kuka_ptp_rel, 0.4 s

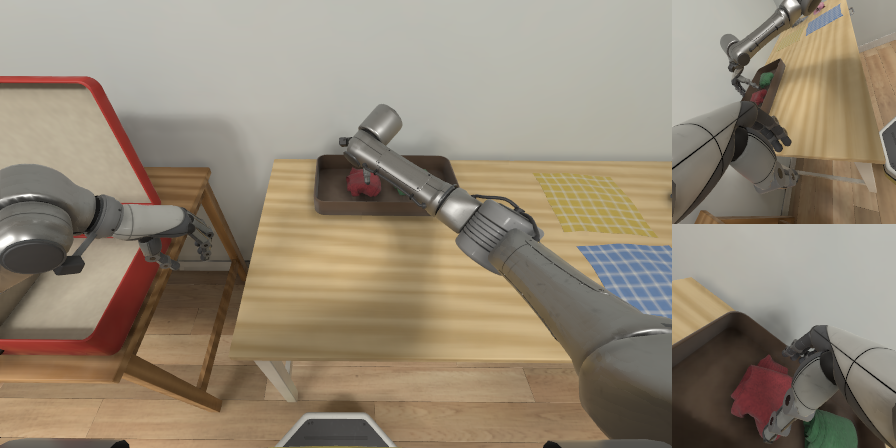R joints 57 18 -47 63 26 -67 47, 826 -81 908, 0 0 -100, 100 3 0, 104, tips 9 -10 133, 25 108 136, 7 112 136, -11 113 132. L joints 5 68 -6 145 76 -70 0, 432 287 1003, 0 0 -100, -56 83 0, 36, tips 14 -24 135, 25 -77 136, 6 -77 135, -12 -77 131. Torso joints 774. Base. Head 0 50. Camera 132 2 1468, 64 0 -77, 0 -100 0

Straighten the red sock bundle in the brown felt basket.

R: PTP_REL {A1 -0.24, A2 0.10, A3 -1.61, A4 -2.17, A5 1.19, A6 3.23, A7 -0.51}
L: PTP_REL {A1 -0.08, A2 -0.06, A3 -0.07, A4 -0.02, A5 -0.12, A6 0.04, A7 -0.06}
SET_torso({t1 0.8})
